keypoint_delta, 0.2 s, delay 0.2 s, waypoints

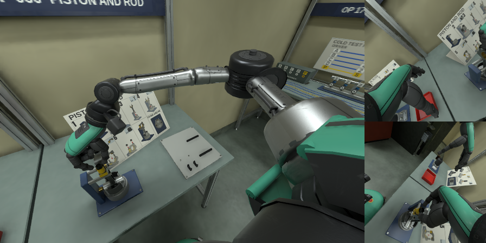R -238 345 214, 2 100 0, -83 2 -55, 10, tips 15 29 124, 15 65 125, 6 43 73, -10 40 66, -21 39 59. L -436 270 91, 0 100 0, 54 0 -84, 96, tips 15 12 123, 21 -106 124, 4 -106 125, -13 -107 122, -28 -104 102. Base. Camera 583, 1 65 76, 100 -2 0

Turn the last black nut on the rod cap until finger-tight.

R501502500480501507518500491t500501500i500500500m500500500r500500500l500500500 L500500500 B500500500
